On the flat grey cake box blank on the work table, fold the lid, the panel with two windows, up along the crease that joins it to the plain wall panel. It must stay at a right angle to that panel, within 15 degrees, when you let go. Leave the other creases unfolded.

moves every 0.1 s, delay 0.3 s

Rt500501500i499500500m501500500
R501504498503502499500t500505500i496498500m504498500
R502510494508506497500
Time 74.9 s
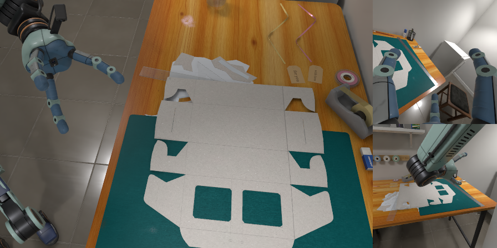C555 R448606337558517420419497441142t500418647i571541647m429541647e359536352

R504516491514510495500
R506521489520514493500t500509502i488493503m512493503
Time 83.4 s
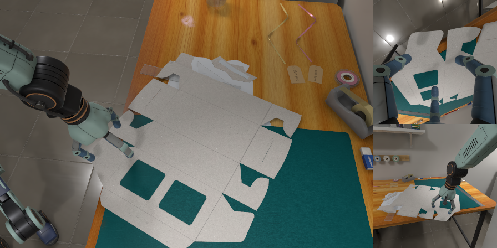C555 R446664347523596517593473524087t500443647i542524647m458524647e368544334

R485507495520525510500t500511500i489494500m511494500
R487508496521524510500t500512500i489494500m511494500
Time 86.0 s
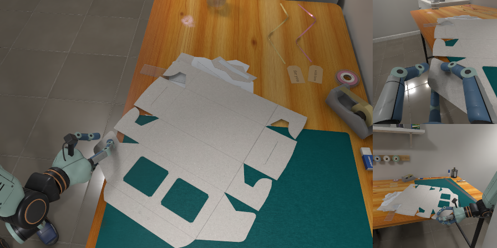C555 R441677358542539582566549443030t500477647i520511647m480512646e384571312

Rt500505500i495498500m503498500
hold
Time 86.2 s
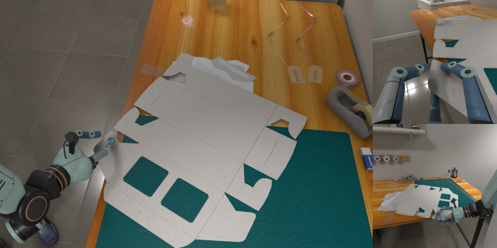C555 R441677358542539582566549443030t500477647i520511647m480512646e384571312

Rt500505500i495497500m503498500
Rt500505500i495497500m504498500
Rt500505500i495497500m503498500
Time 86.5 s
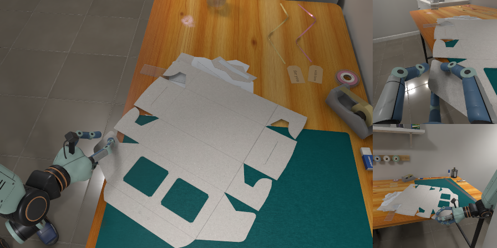C555 R441677358542539582566549443024t500481647i517510647m482511646e384571312

Rt500505500i495497500m504498500
Rt500505500i495497499m504498500
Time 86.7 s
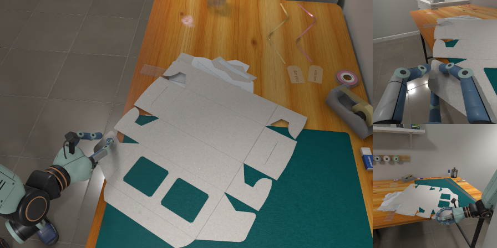C555 R441677358542539582566549443019t500483647i515508647m483510646e384571312

Rt500505500i495497499m504498500
Rt500505500i495497500m504498500
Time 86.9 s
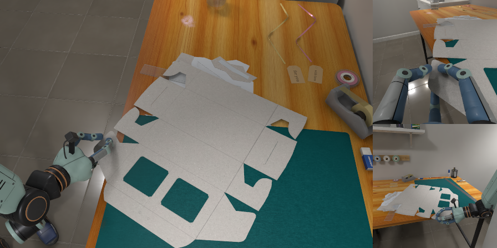C555 R441677358542539582566549443012t500487647i511506647m486508646e384571312

Rt500505500m504498500
Rt500505500i496498500m504497500
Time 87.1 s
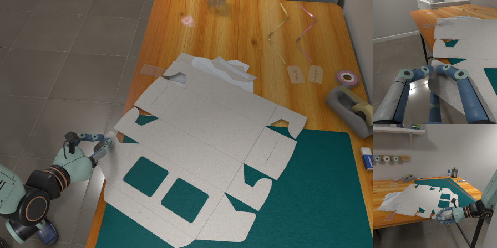C555 R441677358542539582566549443008t500489647i509505646m488507646e384571312

Rt500502498i496498497m503498498
R500501500t500509494i487493491m512493492
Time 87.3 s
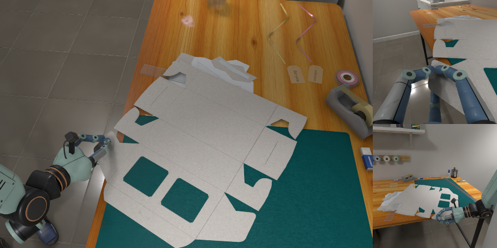C555 R441677358542539582566549443004t500492647i507504647m489507647e384571312

Rt500517489i478487483m521488484
R500501500t500520487i474486479m525486481
R500501500
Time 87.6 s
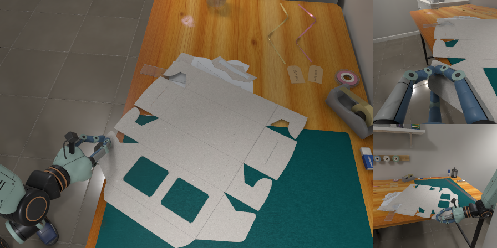C555 R441677358542539582566549443002t500493647i507504647m490506647e384571312

hold
R500501500m522487483
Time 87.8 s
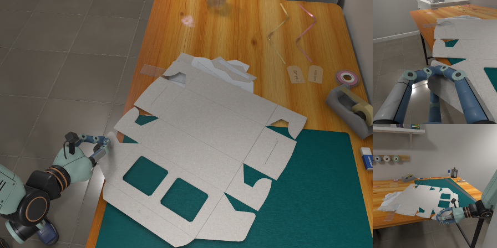C555 R441677358542539582566549443000t500495645i507503646m492504645e385571312

R500502500
hold
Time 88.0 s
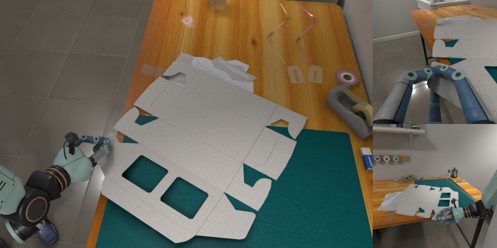C555 R441677358542538582566549443000t500495645i507502646m493504645e385572312

R500500500
R501498501
R501495501497500502500
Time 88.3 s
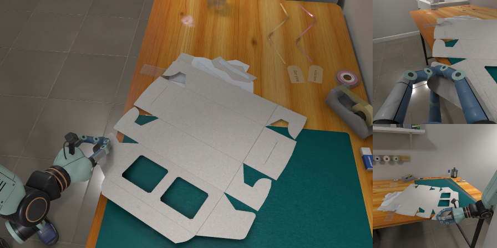C555 R441677358542538582566549443000t500495645i507502646m493504645e385572312

R502492500492500505500
R503491499490499507500
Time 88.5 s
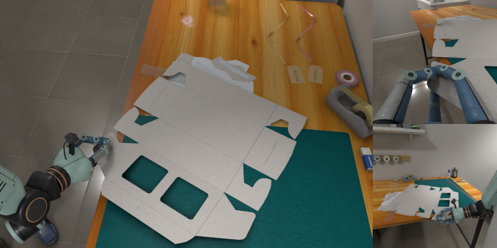C555 R441677358542538582566549443000t500495645i507503646m493504645e385571312

R504492499490499507500
R504494498490499506500
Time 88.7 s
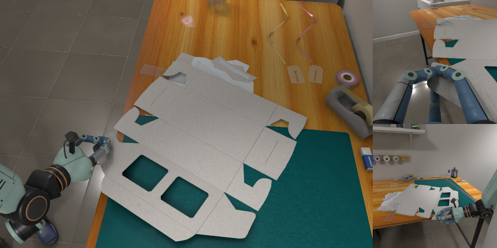C555 R442675358541544580565548441000t500495645i506503646m493504645e383568314

R504494497490499506500
R506493496490498507500
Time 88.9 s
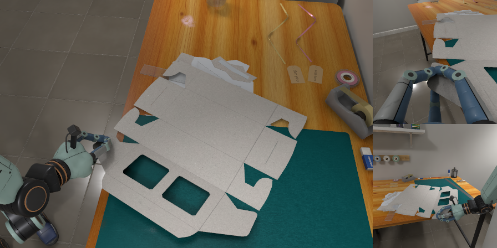C555 R442674358538550578563547439000t500495645i506503646m493504645e381563316

R511492492487496508500
R513492489486495508500
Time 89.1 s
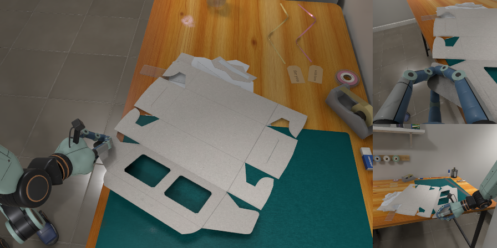C555 R443673357535559573561545435000t500495645i506503646m493504645e379560318

R512494489488495507500
R511496491490496505500
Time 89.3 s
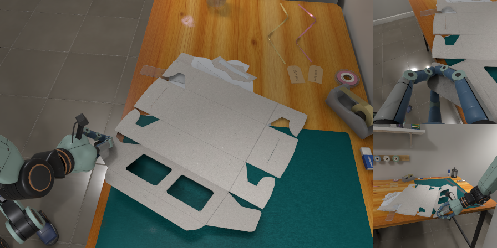C555 R444672356531564570561543433000t500495645i506503646m493504645e378558320

R511496491491497504500
R508497493493498504500
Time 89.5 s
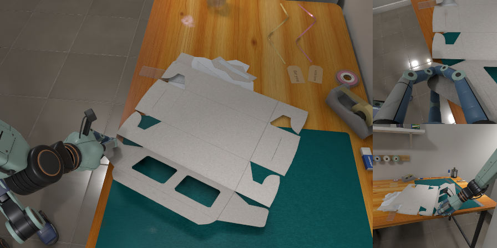C555 R448670353523574563562539432000t500495645i506503646m493504645e378557322

hold
R501500500
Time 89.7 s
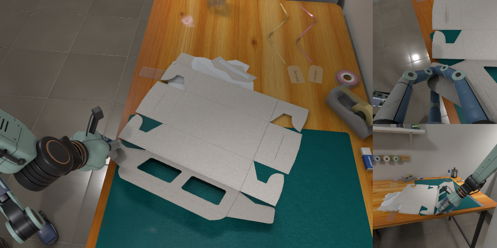C555 R449670352520578560562537431000t500495645i506503646m493504645e378557323

hold
hold
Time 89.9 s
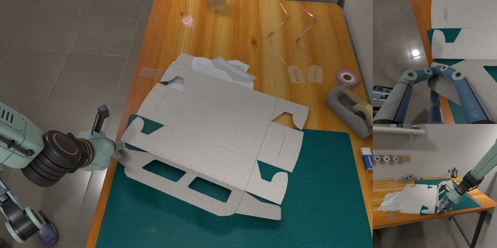C555 R451669350518581556562535430000t500495645i506503646m493504645e379557324

hold
R504499497501498499500
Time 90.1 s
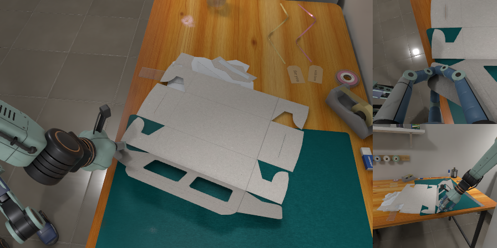C555 R451669350518581556562535430000t500495645i506503646m493504645e379557324

R508497494501496499500
R514497489496495502500
R519496485492493504500
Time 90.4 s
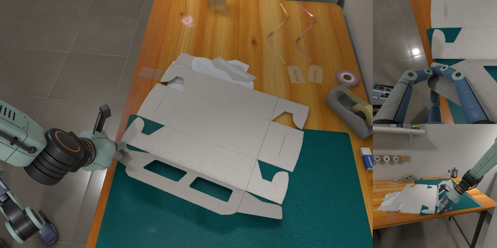C555 R452669350517580558564535432000t500495645i506503646m493504645e379558323

R522496483490492504500
R523497481490491503500
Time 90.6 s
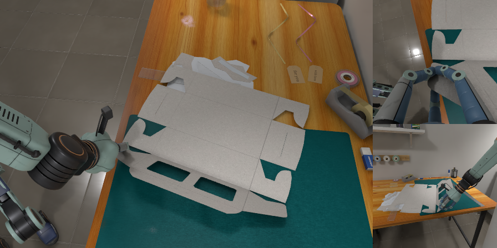C555 R455668347513582555567534434000t500495645i506503646m493504645e381560323

R524498482491491503500
R525498483491492503500
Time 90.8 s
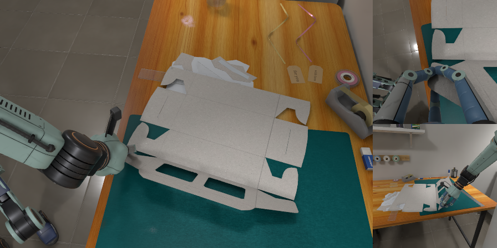C555 R459667344508586551569532435000t500495645i506503646m493504645e384563324

R524497486489492502500
R522497489488492502500
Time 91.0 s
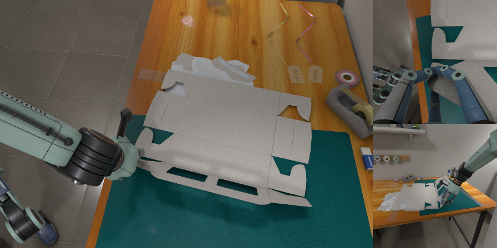C555 R466667339502590544574529439000t500495645i506503646m493504645e388568324

R519497494486494502500
R516498498485495502500
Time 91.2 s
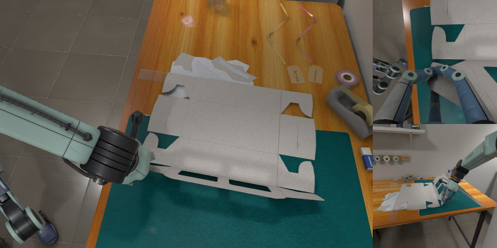C555 R470666336499592539576526441000t500495645i506503646m493504645e391574325

R511497503483497502500
R507497507481499502500
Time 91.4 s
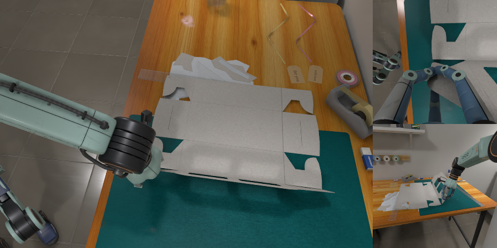C555 R475665334495596527580520443000t500495645i506503646m493504645e395579328

R504498510481499502500
R502499511481500502500
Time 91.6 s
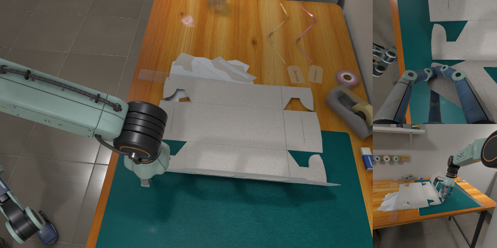C555 R477665335493599514580514442000t500495645i506503646m493504645e397581332

R502500511481500502500
R502500511481500502500
